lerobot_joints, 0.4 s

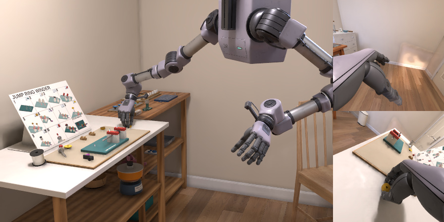R joints 27 46 30 82 -76 -102, 392 -614 17, 0 1 -100, 65 76 1, 28, tips 15 25 124, 22 69 125, 5 67 125, -11 40 66, -27 38 59. L joints -58 14 126 -68 -41 147, 243 364 164, 72 -6 -69, -24 -95 -17, 96, tips 15 12 123, 26 -105 124, 5 -106 125, -16 -106 122, -40 -102 103. Torso joints 622. Base. Camera 855 1495 619, -30 -92 -24, -95 31 -2
{"right_j1.pos": 26.6, "right_j2.pos": 46.3, "right_j3.pos": 30.1, "right_j4.pos": 81.6, "right_j5.pos": -76.3, "right_j6.pos": -101.9, "right_grip.pos": 29, "right_thumb_x.pos": 15.2, "right_thumb_y.pos": 25.3, "right_thumb_z.pos": 123.9, "right_index_x.pos": 22.4, "right_index_y.pos": 68.7, "right_index_z.pos": 125.1, "right_middle_x.pos": 5.0, "right_middle_y.pos": 67.3, "right_middle_z.pos": 125.2, "right_ring_x.pos": -11.3, "right_ring_y.pos": 40.1, "right_ring_z.pos": 66.0, "right_little_x.pos": -27.1, "right_little_y.pos": 37.8, "right_little_z.pos": 59.3, "left_j1.pos": -58.3, "left_j2.pos": 13.8, "left_j3.pos": 125.7, "left_j4.pos": -68.0, "left_j5.pos": -40.7, "left_j6.pos": 147.4, "left_grip.pos": 100, "left_thumb_x.pos": 15.0, "left_thumb_y.pos": 12.0, "left_thumb_z.pos": 123.1, "left_index_x.pos": 25.9, "left_index_y.pos": -105.4, "left_index_z.pos": 124.4, "left_middle_x.pos": 5.0, "left_middle_y.pos": -106.2, "left_middle_z.pos": 125.3, "left_ring_x.pos": -16.1, "left_ring_y.pos": -106.4, "left_ring_z.pos": 121.7, "left_little_x.pos": -39.7, "left_little_y.pos": -102.0, "left_little_z.pos": 103.2, "t1.pos": 622.3, "forward.pos": 0.0, "left.pos": 0.0, "turn_left.pos": 0.0}

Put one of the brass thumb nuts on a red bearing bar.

{"right_j1.pos": 26.6, "right_j2.pos": 46.3, "right_j3.pos": 30.1, "right_j4.pos": 81.6, "right_j5.pos": -76.3, "right_j6.pos": -101.8, "right_grip.pos": 17, "right_thumb_x.pos": 15.2, "right_thumb_y.pos": 29.0, "right_thumb_z.pos": 123.9, "right_index_x.pos": 22.2, "right_index_y.pos": 62.0, "right_index_z.pos": 125.1, "right_middle_x.pos": 5.0, "right_middle_y.pos": 58.9, "right_middle_z.pos": 125.3, "right_ring_x.pos": -11.6, "right_ring_y.pos": 40.8, "right_ring_z.pos": 65.3, "right_little_x.pos": -27.1, "right_little_y.pos": 37.8, "right_little_z.pos": 59.4, "left_j1.pos": -58.3, "left_j2.pos": 13.8, "left_j3.pos": 125.7, "left_j4.pos": -68.0, "left_j5.pos": -40.7, "left_j6.pos": 147.4, "left_grip.pos": 100, "left_thumb_x.pos": 15.0, "left_thumb_y.pos": 11.9, "left_thumb_z.pos": 123.1, "left_index_x.pos": 25.9, "left_index_y.pos": -105.4, "left_index_z.pos": 124.4, "left_middle_x.pos": 5.0, "left_middle_y.pos": -106.2, "left_middle_z.pos": 125.3, "left_ring_x.pos": -16.1, "left_ring_y.pos": -106.4, "left_ring_z.pos": 121.7, "left_little_x.pos": -39.7, "left_little_y.pos": -102.0, "left_little_z.pos": 103.2, "t1.pos": 622.3, "forward.pos": 0.2, "left.pos": 0.1, "turn_left.pos": 0.0}
